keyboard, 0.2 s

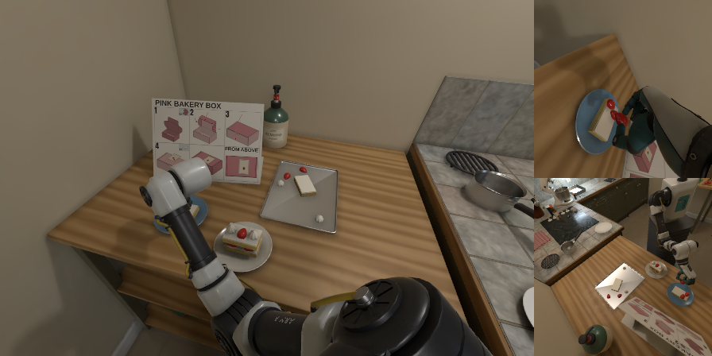R -249 491 473, 5 89 45, -98 -4 19, 10, tips 18 27 106, 18 60 108, 7 44 69, -10 41 62, -21 40 56. Base. Head -45 37. Camera 1446, 2 63 77, 100 -3 0

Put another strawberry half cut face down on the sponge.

> f6 w4 x3
